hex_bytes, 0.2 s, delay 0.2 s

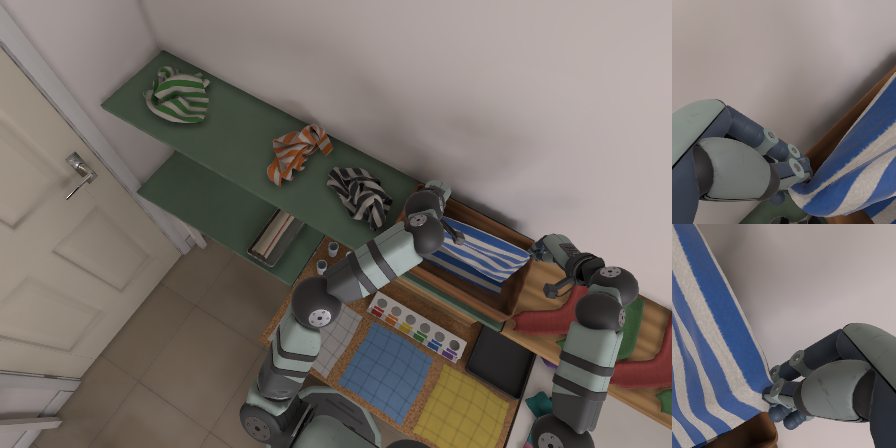R 494 790 298, -7 99 11, -6 -11 99, 0, tips 14 44 103, 20 48 107, 3 34 102, -11 38 102. L 276 787 412, 11 99 6, -49 10 -86, 0, tips 17 -40 104, 18 -46 107, 3 -37 105, -10 -38 102. Base. Camera 1431, 5 91 42, 100 -6 0

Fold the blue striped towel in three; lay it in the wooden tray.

8077F680A800800800FFF8008008008008008008008008008008008007F88128167E47FF802FFF800800800800800800800800800800800800800800800
